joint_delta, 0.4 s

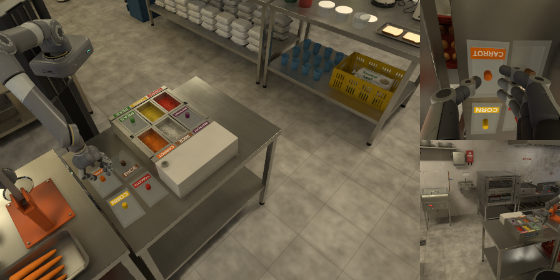R joints 79 65 34 88 -53 50 -99, 421 -470 868, 6 8 -99, 56 82 10, 35, tips 0 -31 176, 30 27 178, 0 27 178, -30 28 178. Torso joints 891. Base. Camera 1140 -1083 1929, -18 63 -75, 97 22 -5

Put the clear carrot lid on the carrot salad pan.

R490532485482495477508499t500503499i500499500m500499500r500499500 B500500500
